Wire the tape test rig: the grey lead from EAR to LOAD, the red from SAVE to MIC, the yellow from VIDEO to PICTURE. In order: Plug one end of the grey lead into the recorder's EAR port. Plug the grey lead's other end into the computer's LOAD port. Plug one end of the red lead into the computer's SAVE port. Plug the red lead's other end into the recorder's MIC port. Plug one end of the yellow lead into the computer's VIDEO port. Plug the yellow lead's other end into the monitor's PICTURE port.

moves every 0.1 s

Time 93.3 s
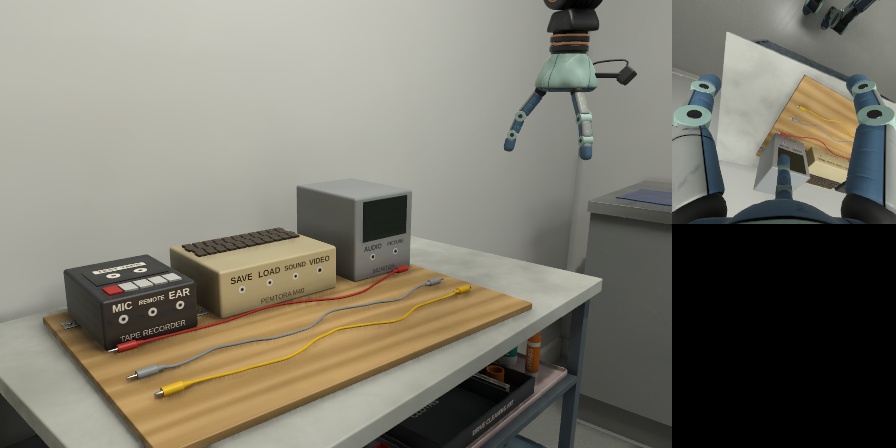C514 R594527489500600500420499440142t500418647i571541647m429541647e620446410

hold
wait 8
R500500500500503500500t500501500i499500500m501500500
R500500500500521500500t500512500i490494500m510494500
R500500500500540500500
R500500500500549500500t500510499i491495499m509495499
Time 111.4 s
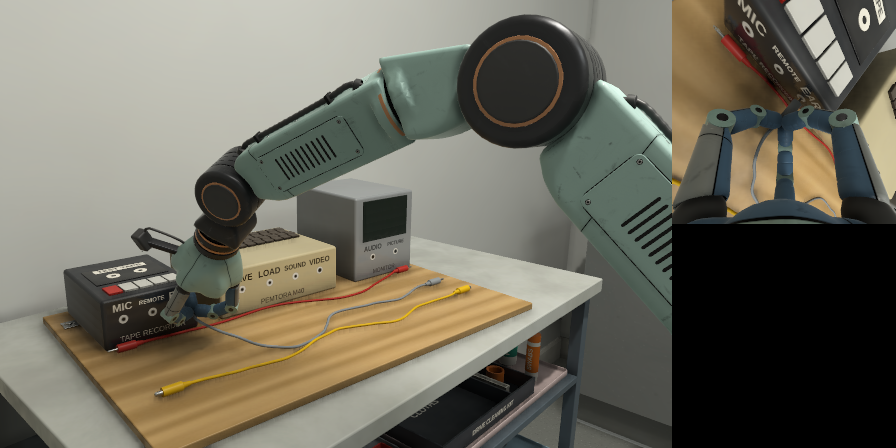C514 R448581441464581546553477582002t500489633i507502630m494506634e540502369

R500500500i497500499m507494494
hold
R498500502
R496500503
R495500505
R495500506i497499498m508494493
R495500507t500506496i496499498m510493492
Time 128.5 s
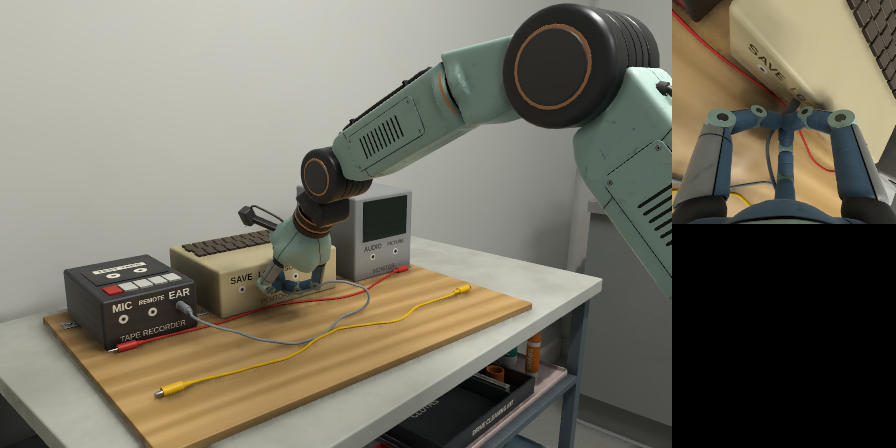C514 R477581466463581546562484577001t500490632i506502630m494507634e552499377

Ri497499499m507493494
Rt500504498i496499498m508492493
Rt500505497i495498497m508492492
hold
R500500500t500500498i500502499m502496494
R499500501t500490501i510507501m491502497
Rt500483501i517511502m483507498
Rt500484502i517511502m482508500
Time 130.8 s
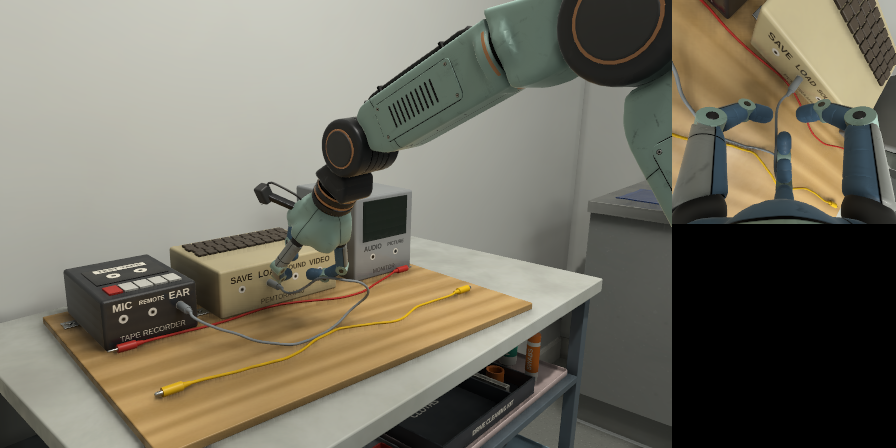C514 R484571457463581546562484577028t500479637i519511635m481511636e560490367

Rt500521490i493496502m507496502
Rt500522489i495497502m505497502
Rt500520487i497499503m503498503
Rt500518485i500500504m500500504
Rt500517484i502501504m498501504
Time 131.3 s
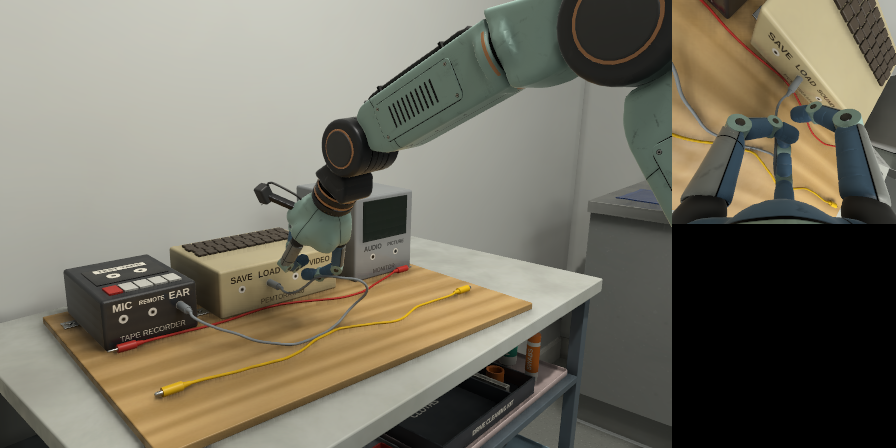C514 R484571457463581546562484577015t500511617i515509640m485509640e560490367

Rt500515485i504502504m496502504
Rt500513487i504502504m496502504
Rt500509490i504503504m496502504
Ri504502503m497502503
Rt500503499m498501502
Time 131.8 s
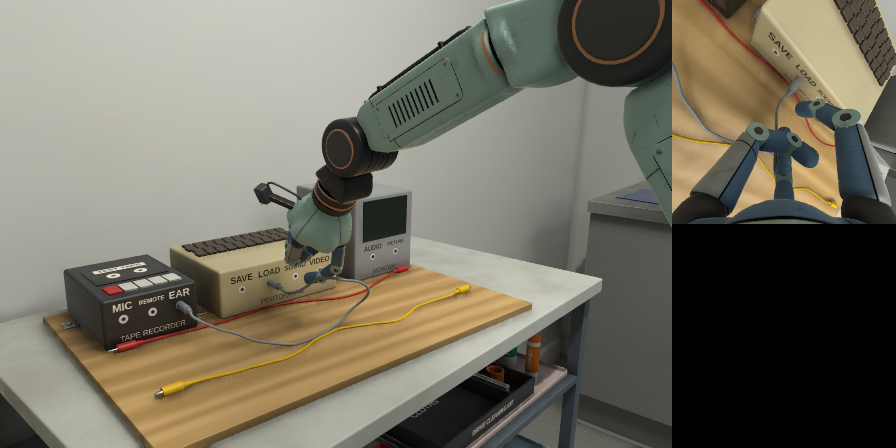C514 R484571457463581546562484577034t500527601i521512646m479512646e560490367

R505500504501497499500
R513501509503492496500
R524501516505487492500
R532501523506483489500
R538502527507480488500
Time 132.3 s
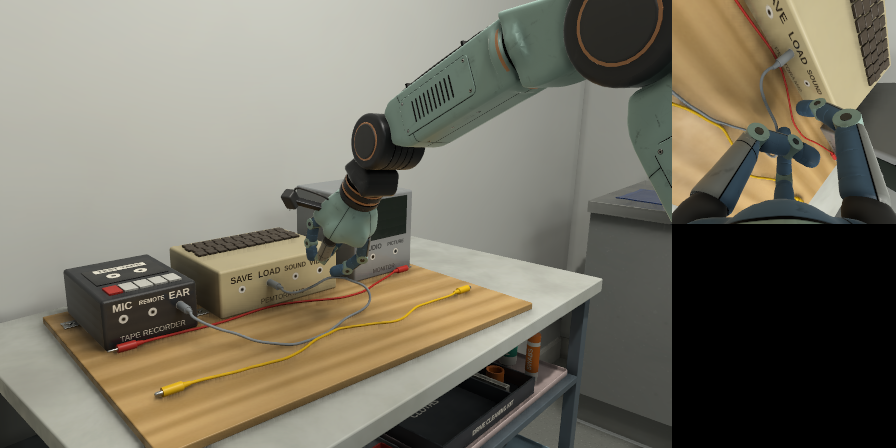C514 R496572465464582544540471587036t500529602i521512646m479513647e563490370

R541502529507478487500
R542502529508477486500
R542502529508477486500
R543502530508476486500
R542502530508476486500
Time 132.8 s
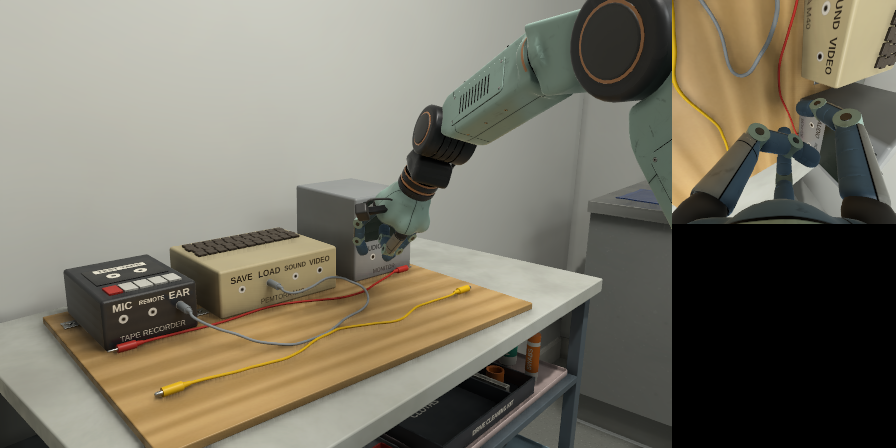C514 R519573481466585541491454588036t500529602i521512646m479513647e568493377

R541503529508477486500
R542503529509477485500
R535505530508480488500
R527509531506484490500
R516513532503490493500
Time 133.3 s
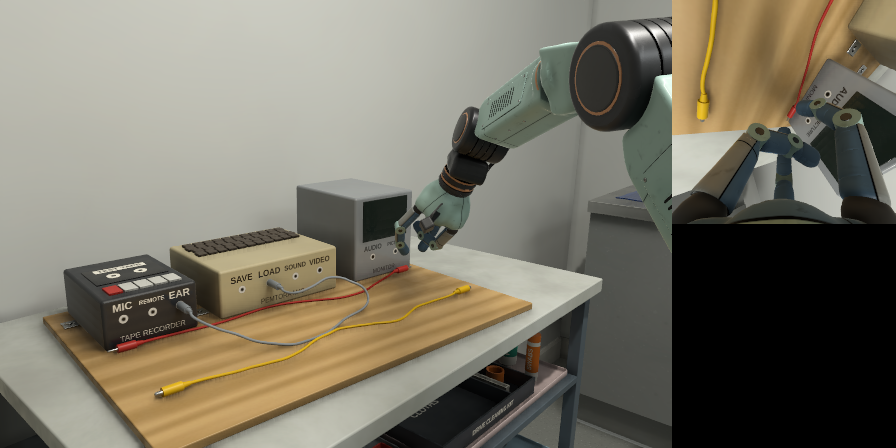C514 R537576498470587540450450571036t500529602i521512646m479513647e572500389

R505517531502496497500
R499517527
R497513521
R498508513
hold
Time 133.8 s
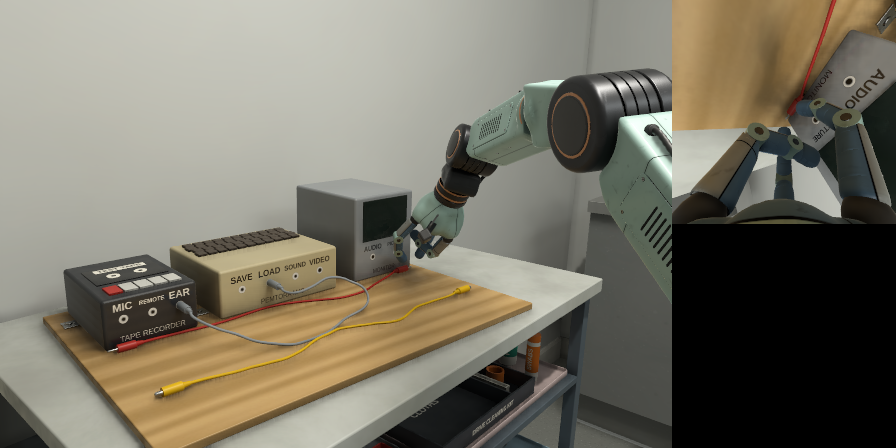C514 R537583509470587540448450569036t500529602i521512646m479513647e572512401

R500500501500500500500
hold
hold
R497504504500499500500
R492509511500498500500
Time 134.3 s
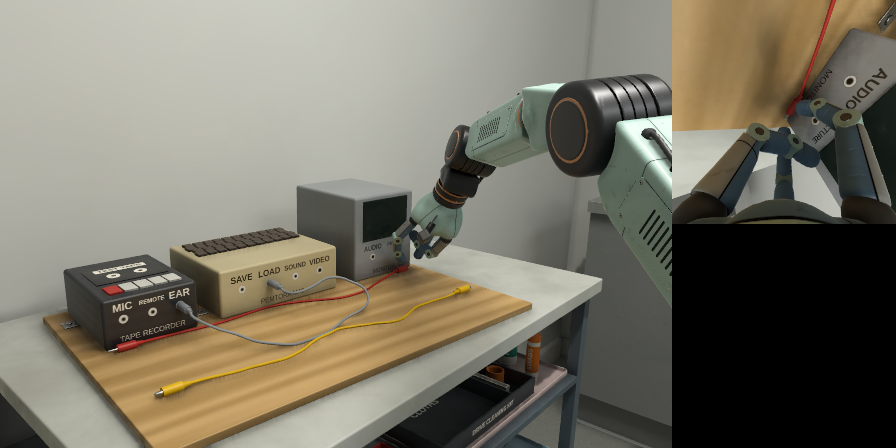C514 R536584511470587540447450569036t500529602i521512646m479513647e571513402

R491512514500497500500
R493513512
R497511505500499500500
R500510500
R504509496i500499501
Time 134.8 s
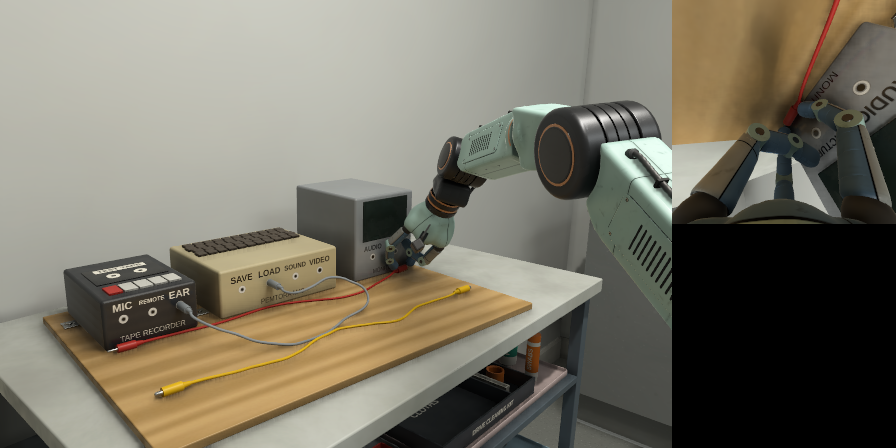C514 R534588514468586539446450567037t500529602i521516646m479513647e570520407

R507508493500500500500i501496502
R509507491i501490502m499499500
R509503489500499499500i498486500
R511502487499498499500i496482497
R514502485499496499500i494481494
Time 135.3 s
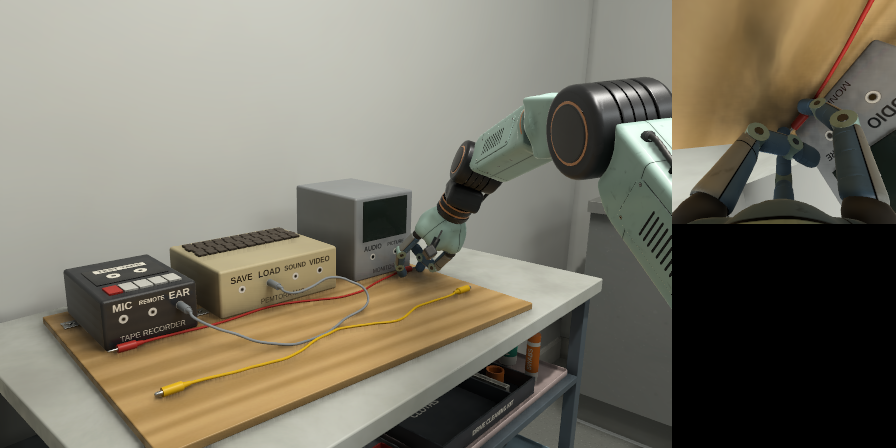C514 R539589509467586539445449566037t500529602i522512649m478512647e572514403

R516503484499494499500i497483494
R516503483499494499500i500486495m500501500
R516503483499494499500i501491496
R516503483499494499500i503496497
R512497488500495499500i504502499
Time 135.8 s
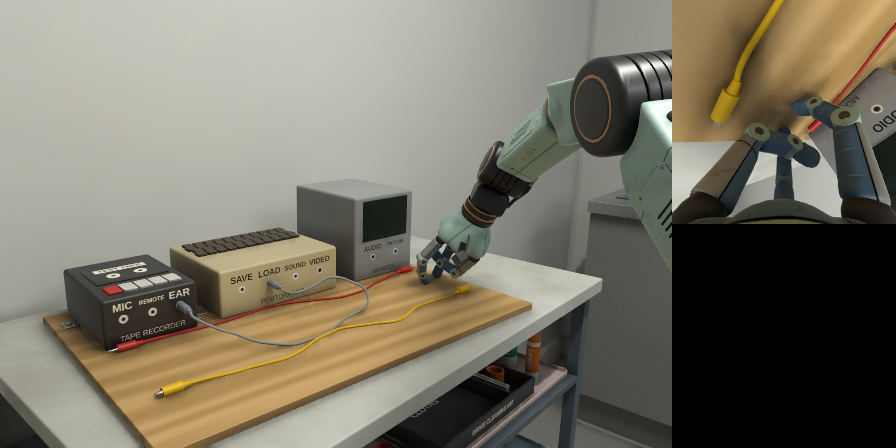C514 R546589500463586535438450560035t500529602i521506644m478513647e576507398

R508489494500497499500i504507502
R507483497i501509503
R509484497i499505502
R508489497i498501501
hold
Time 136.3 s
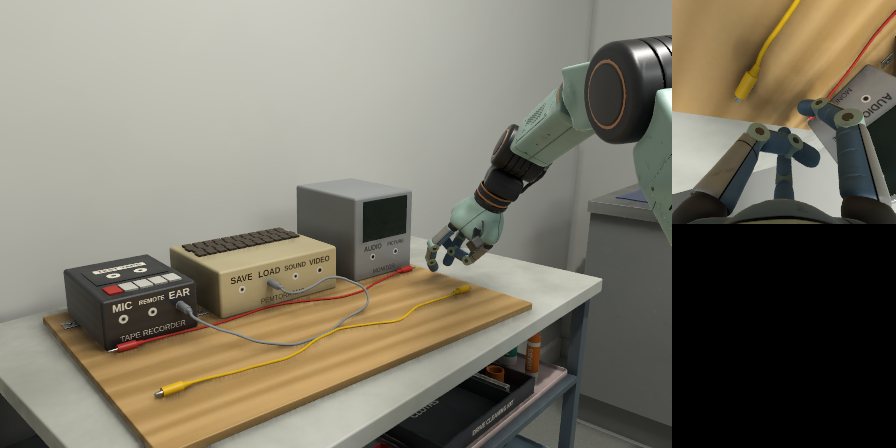C514 R550583498463586534437450559037t500529602i522513646m478513647e578503395

Ri499499500
hold
R500499500
R495499505500502500500
R488500514500505500500
R481501522500508500500
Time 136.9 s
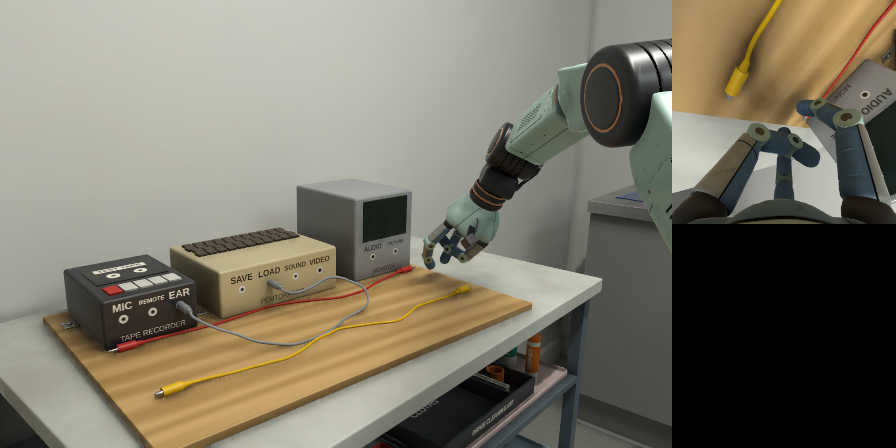C514 R548582501465587535439450561037t500529602i522513646m478513647e577505396

R478501526500510500500
R480500523500510500500
R483500519501508501500
R489500512501505501500
hold
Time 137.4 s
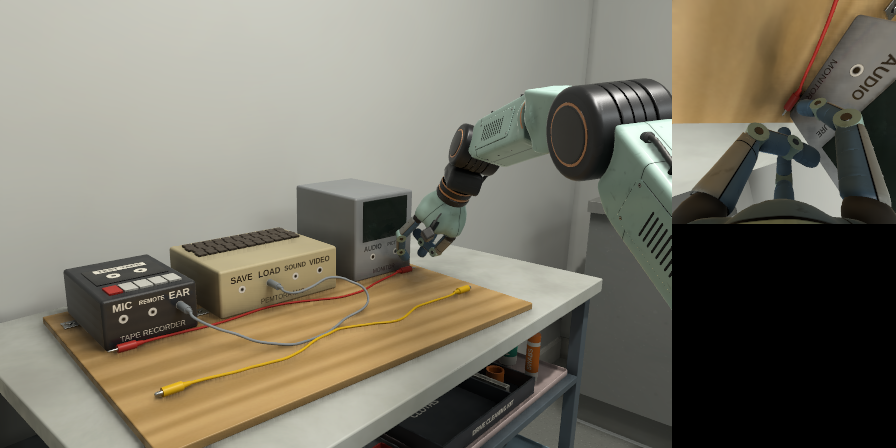C514 R539583512470587540449450570037t500529602i522513646m478513647e572515403

hold
R500500500
hold
R499501501500499500500
R494506505500497500500
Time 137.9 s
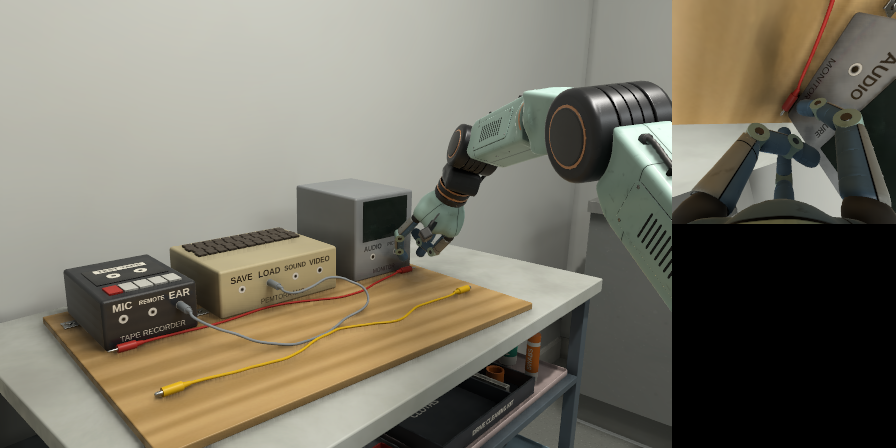C514 R538583513470586540449450570037t500529602i522513646m478513647e572515403

R489512508500496500500
R490515507500497500500
R494513504
R499510499
R503508496
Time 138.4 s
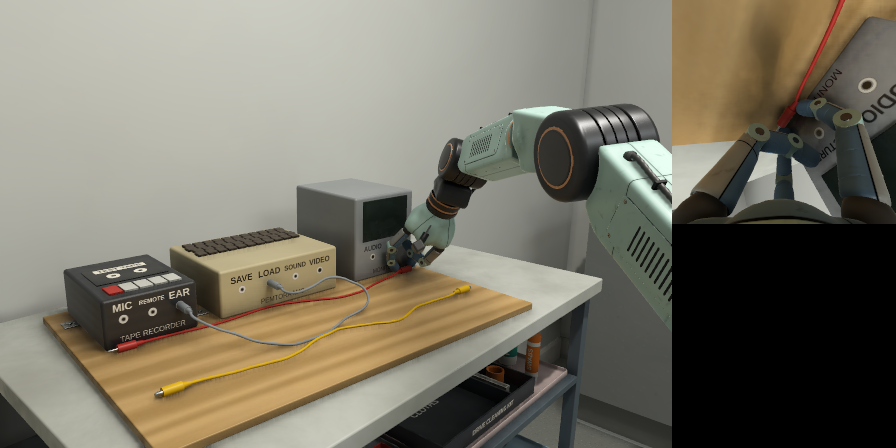C514 R534589515468586539446450567037t500529602i522513646m478513647e571521407

R506505493i499499501
R508503491500499499500i499495501m500499500
R509502489i499491500m501497499
R511503489499499499500i498485498m501496499
R513503487499497500500i496482496
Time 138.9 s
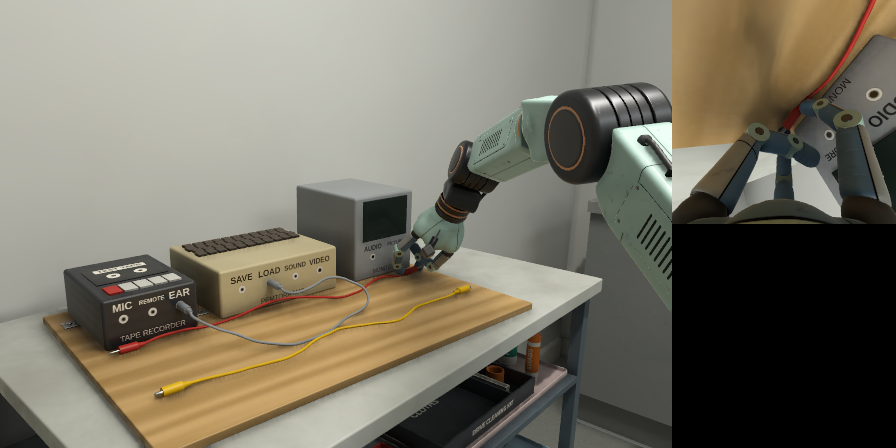C514 R538589510468586539445449566039t500529602i524516648m479512646e572515403

R515503485499495500500i493480494m501498500
R516503484499494499500i491482493m500501501
R516504484499494498500i491485493m501504501
R516503484499494499500i491490493m503506500
R514501485499494499500i491494495m506506499
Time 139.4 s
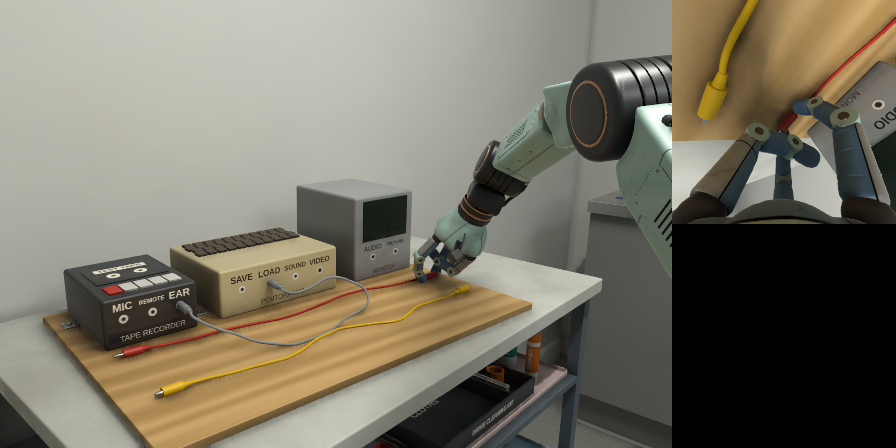C514 R545589502464586536439449561036t500529602i520507645m476514648e576508399

R510493491i493499497m507503498
R506485497i500509503m501498499
R507483498i505509504m498496500
R509486497i507506504
R506492498
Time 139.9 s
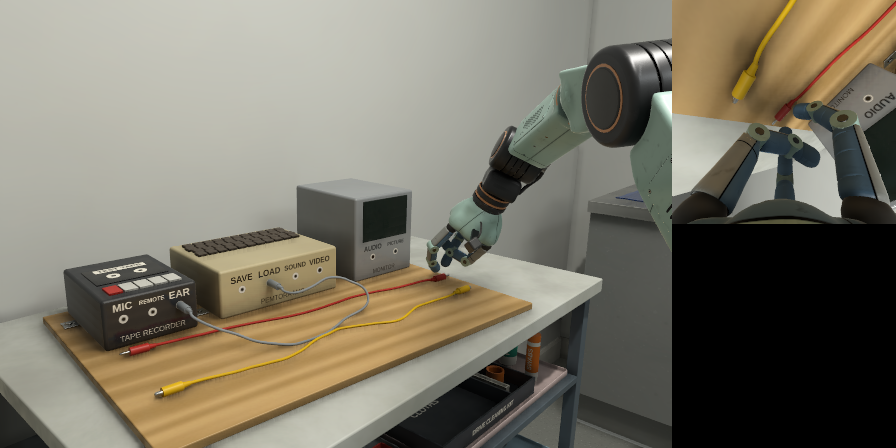C514 R550583499463587534437450559034t500529602i518511645m480513646e578504395

R502498499i503501501m499499500
hold
hold
R500499500499505501500t500487514i511506495m489506495
R500497499497511502500t500460528i507504486m493504486
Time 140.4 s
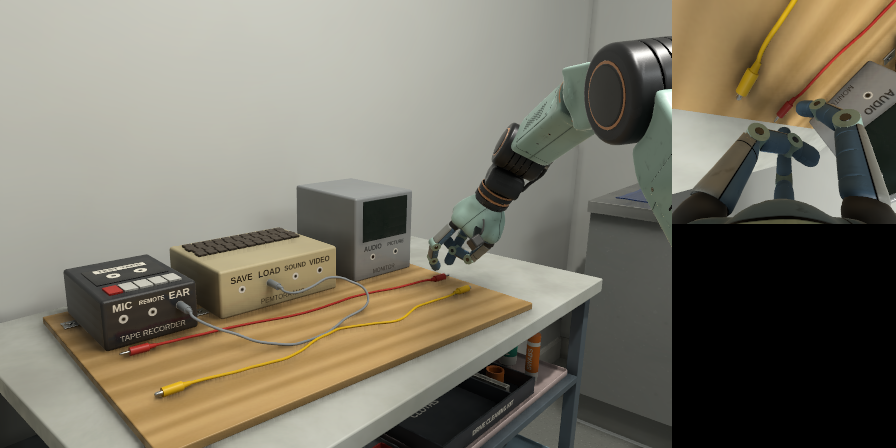C514 R551583499464587534439450562036t500526605i522513645m478513646e578503395

R499495498495517504500t500455527
R499494497494522505500i499499492m502499492
R500494496493524505500t500485505i493496497m507496497
R499493496492526505500i490494499m510494499
R499493497492526505500t500501500i499499499m501499499
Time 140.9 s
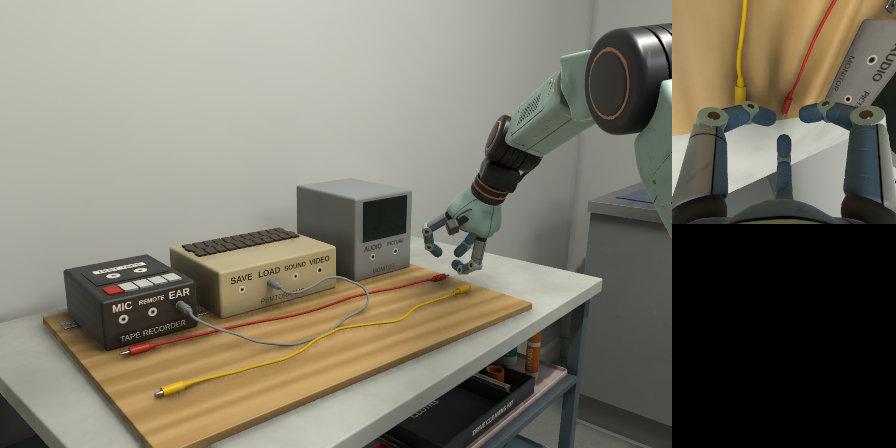C514 R551579497471588537474456586029t500482632i521512633m479512633e576501391

R499493497493526506500t500499500i497498500m503498500
R500493497493526506500i499499499m502499499
R499493497492527506500t500501499i495497498m505497498
R499494497492527505500t500499500i499500500m501500500
R499495498493526505500t500502499i497499499m502499499
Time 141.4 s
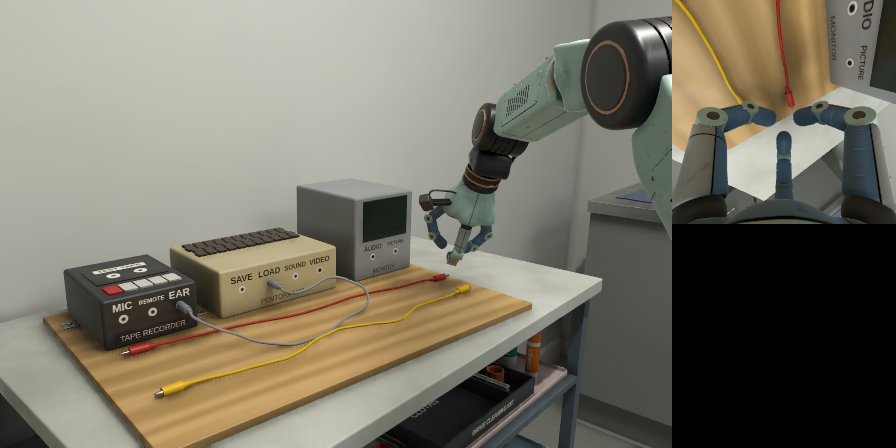C514 R551576495481591536524469592023t500482632i517510631m483510631e575500389

R498496499495527505500t500499501i500500501m500500501
R497497499496527505500t500502499i497498499m503498499
R497498499497523504500t500499501i501500501m499500501
R498500500498521503500i500500501m500500501
R498501501499518503500
